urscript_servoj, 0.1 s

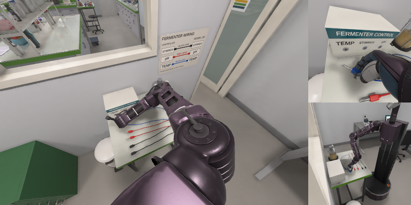R joints 60 39 -104 94 24 -67 153, 510 -162 52, 26 34 -90, 47 -86 -18, 9, tips 13 28 104, 20 49 106, 5 50 105, -9 35 47, -18 35 43. Torso joints 767. Base. Head -48 51. Camera 103 -58 703, 42 -47 -77, -74 -67 0
servoj([1.0552, 0.6769, -1.8149, 1.6381, 0.4276, -1.1764, 2.6693])
rq_move(226)
set_thumb([0.013, 0.028, 0.104])
set_index([0.020, 0.049, 0.106])
set_middle([0.005, 0.050, 0.105])
set_ring([-0.009, 0.035, 0.047])
set_little([-0.018, 0.035, 0.043])
set_torso([0.767])
set_base([0.000, 0.000, 0.0000])
set_head([-0.8353, 0.8839])

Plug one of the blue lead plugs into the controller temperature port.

servoj([1.0415, 0.6508, -1.7449, 1.6127, 0.5548, -1.1990, 2.7833])
rq_move(255)
set_thumb([0.015, 0.042, 0.099])
set_index([0.019, 0.041, 0.103])
set_middle([0.004, 0.044, 0.102])
set_base([0.000, 0.000, 0.0003])
set_head([-0.8327, 0.8828])
